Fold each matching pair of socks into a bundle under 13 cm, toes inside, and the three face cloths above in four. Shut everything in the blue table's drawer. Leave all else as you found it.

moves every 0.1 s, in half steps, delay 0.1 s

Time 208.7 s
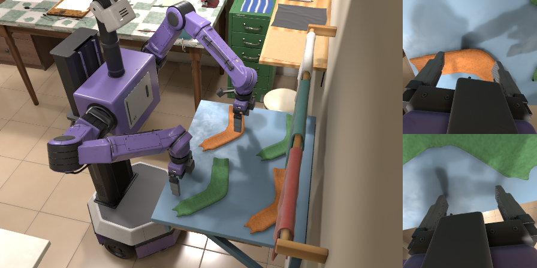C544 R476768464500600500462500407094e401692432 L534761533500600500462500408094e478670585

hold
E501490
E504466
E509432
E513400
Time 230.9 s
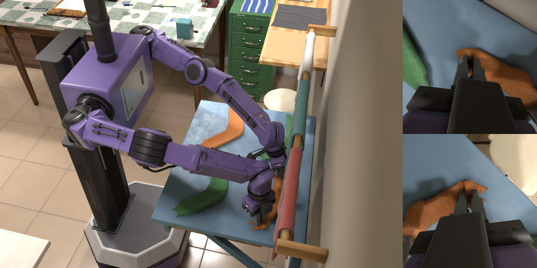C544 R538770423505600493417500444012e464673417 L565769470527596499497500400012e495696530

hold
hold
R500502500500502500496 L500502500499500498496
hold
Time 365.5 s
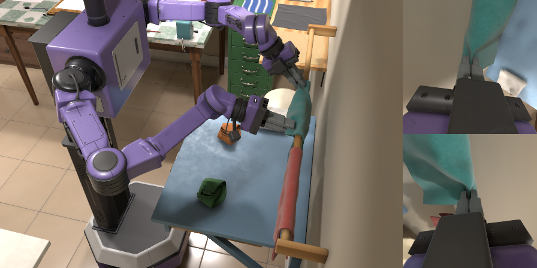C544 R556677436594522474521403494007e441671396 L570675479563576482427565520006e512658566

R498484501503500512500 L496488501
R496476501505500517500 L492482502501500502504
R497474503505500519500 L491478505
R495468504506500521500 L489472505
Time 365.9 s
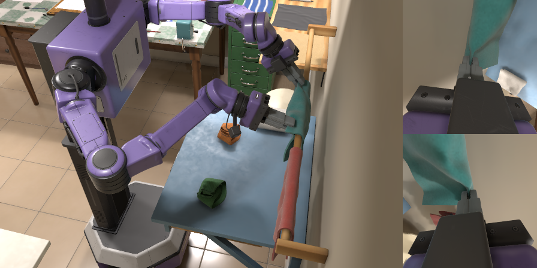C544 R556675436592529475528404492005e442669396 L569673480562576482427565520005e512657566

R492468502506500523504 L487470504
R490466503506500523500e517476508 L487470504e499488498
R488466503506500523500 L487468504e499488498
R489466505506500521500 L487468504e499492496
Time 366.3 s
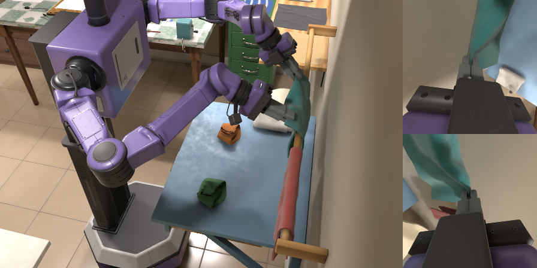C544 R555669437587542476541409489005e444664397 L567668480562576482426565520005e512655566

R487464504505500519500 L485466504e499486496
R485462504505500519500 L483466505
R482458503505500519500 L483462505
R480458503505500519500 L481460505
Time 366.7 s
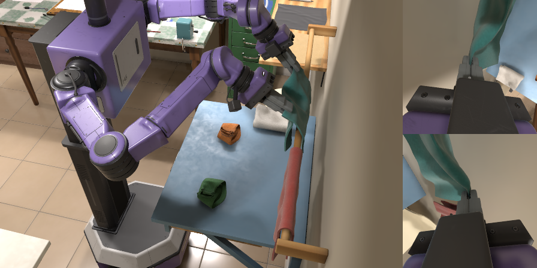C544 R552662438582553478552416486005e446660398 L564662481562576482426565520005e512653566

R478460504505500519500 L478462504
R476460505505500519500 L478462504
R476462505505500517500 L478466504e498484499
R476466505504500515500 L476468505
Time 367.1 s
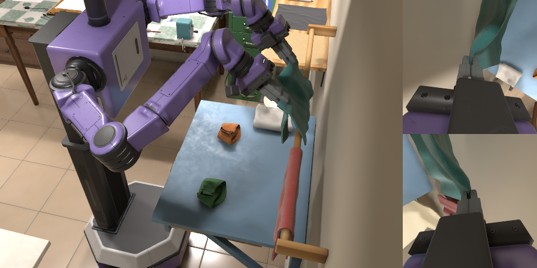C544 R548655438575563480561423483005e448653399 L561655482562576482426565520005e511648566

R474470505504500515500e506480507 L474472505
R473476506504500513500 L473476506
R471480506503500512500 L471478508
R469482507501500512500 L469482507
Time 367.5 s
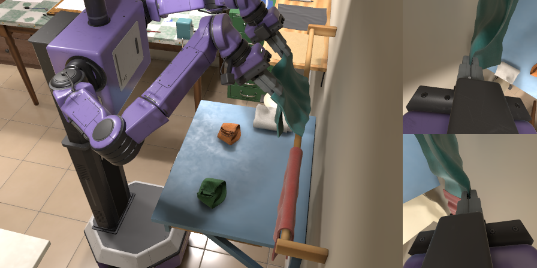C544 R544650439569570482567428481005e448649400 L556650483562576482427565520005e511645567

R464482506503500512500 L465484508501500502500
R465484508503500510500 L464484506e498488507
R464488506502500508500 L467486507e498490507
R470490504502500508500 L470488504e499494502
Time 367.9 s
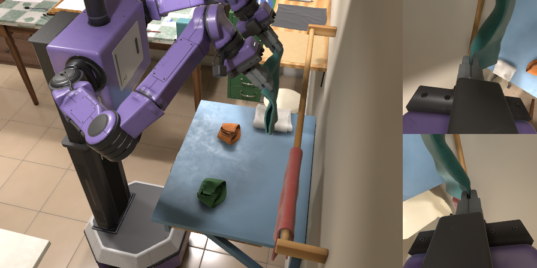C544 R538647440565574483571433480005e447646400 L550647484562576482426565520005e511642569

R476492503 L476492505e498488507
R487494504502502506500 L484494502e499492502
hold
hold
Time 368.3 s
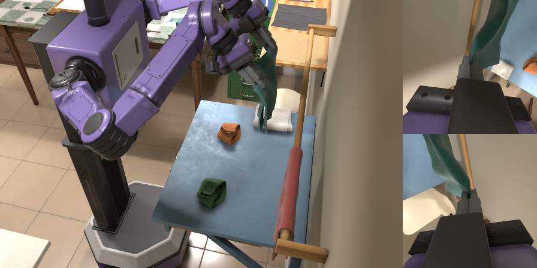C544 R534646441562576483573435479005e445644400 L546646484562576482426564520005e510641570

R500500500
hold
hold
hold
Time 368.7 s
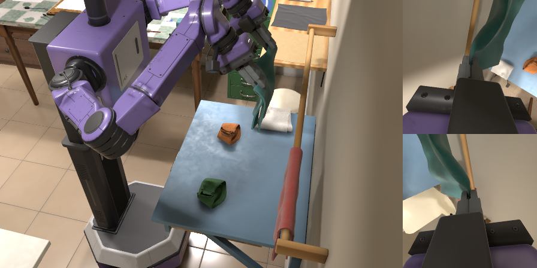C544 R534646441562577483574436479005e445643400 L546646484562577482426564520005e510641569

hold
hold
hold
hold
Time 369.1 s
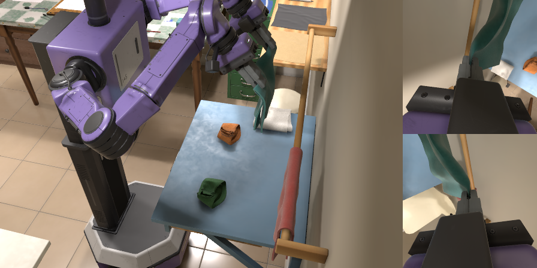C544 R534646441562577483574436479005e445643400 L546646484562577482426564520005e510641569

hold
hold
hold
hold
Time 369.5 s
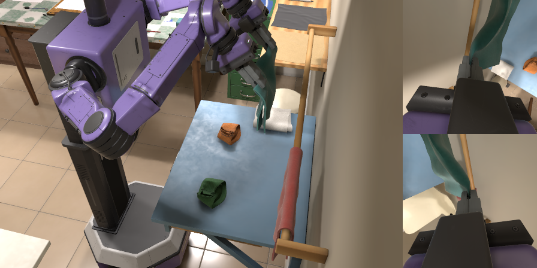C544 R534646441562577483574436479005e445643400 L546646484562577482426564520005e510641569

hold
hold
hold
hold
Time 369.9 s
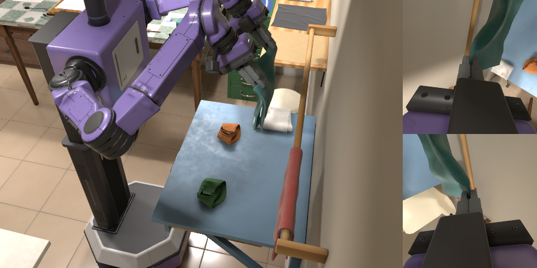C544 R534646441562577483574436479005e445643400 L546646484562577482426564520005e510641569

hold
hold
hold
hold
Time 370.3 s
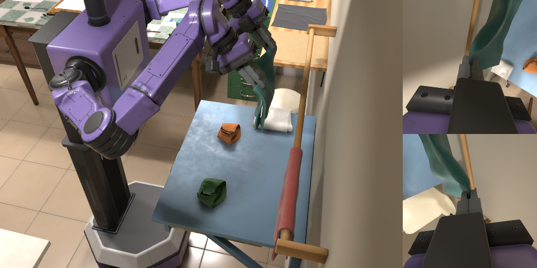C544 R534646441562577483574436479005e445643400 L546646484562577482426564520005e510641569

hold
hold
hold
hold
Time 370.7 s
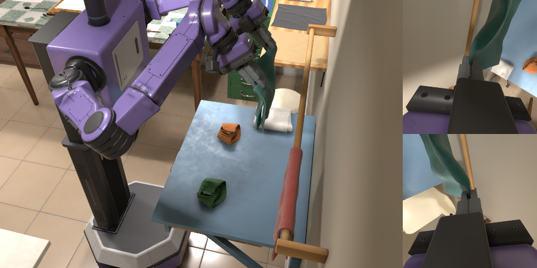C544 R534646441562577483574436479005e445643400 L546646484562577482426564520005e510641569

hold
hold
hold
hold
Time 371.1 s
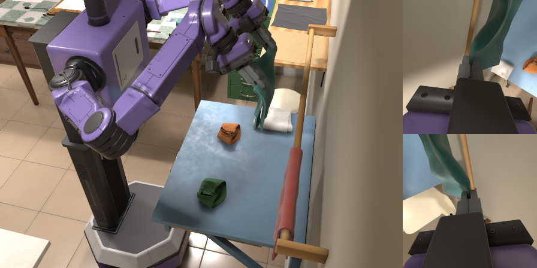C544 R534646441562577483574436479005e445643400 L546646484562577482426564520005e510641569

hold
hold
hold
hold
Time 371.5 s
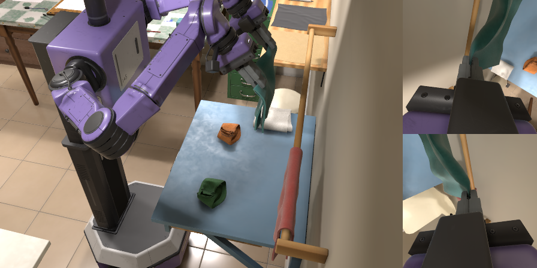C544 R534646441562577483574436479005e445643400 L546646484562577482426564520005e510641569

hold
hold
hold
R499518496 L501518498499500498500
R500538492499500498500 L500538494
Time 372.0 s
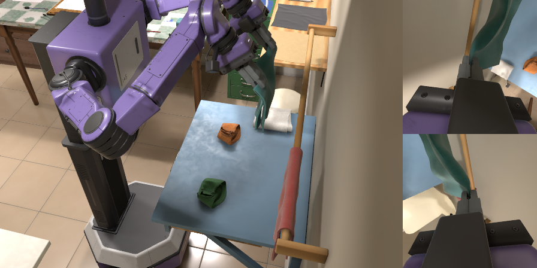C544 R534646441562577483574436479005e445643400 L546646484562577482426564520005e510641569

R500558485e482540480 L501556489499500498500
R499566482499500498500 L500564485499500498500e508538500
R498572480499498498500 L500572484e508544498
R498576480 L500576484499500498500e507548496
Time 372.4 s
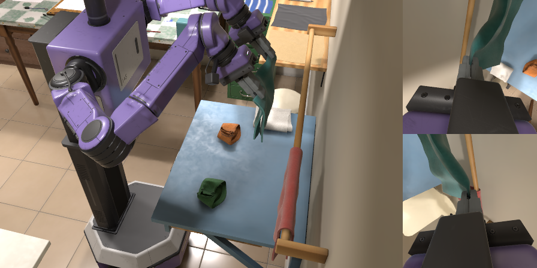C544 R534654439563576483573435479005e443649397 L546654483563576482427565520005e511645570

R498580480499500498500 L500580484499500496500
R498582480499500498500 L500582484
R498584480499500496500 L500584484499500496500e502542501
R499584482 L500584485e503548497
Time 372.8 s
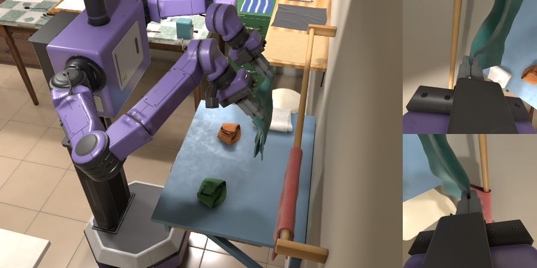C544 R534668435564575482572433480005e438656394 L546668480564574482428567519005e513653570

R501584483499500496500e481518493 L502584485499500496500e502550499
R504580484e484502494 L504580486e500544500
R503578489499500496500e480538495 L506580492499500496500e499542502
R506574490499500496500 L507574494499502496500e498540507
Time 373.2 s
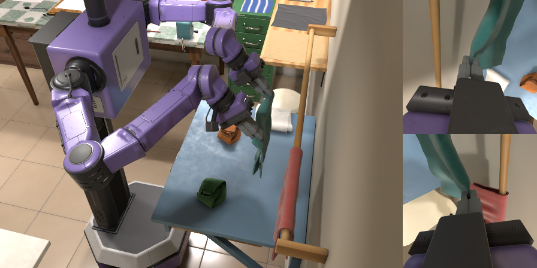C544 R534684432566573482571432480005e433660392 L547684477566573482429568519005e513661569

R508574492499500496500 L509572495498502494500e498534507
R515570494498500494500 L513572494e497534505
R519568495498500494500 L519570495498500494500e496532501
R524568495498500494500 L524568495498500494500e496532499
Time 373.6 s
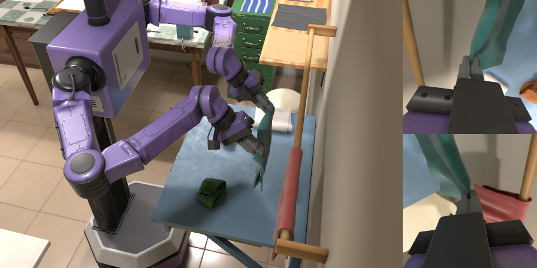C544 R536697430567572481569430481005e431667391 L548697476568571481431570519005e512668570

R527566492498500494500 L527566492496500495500e495530497
R529566494498500494500 L531564491496500495500e495528495
R533562491498500494500 L533562491498500494500e494524493
R535562490 L535562492498500494500e493522491
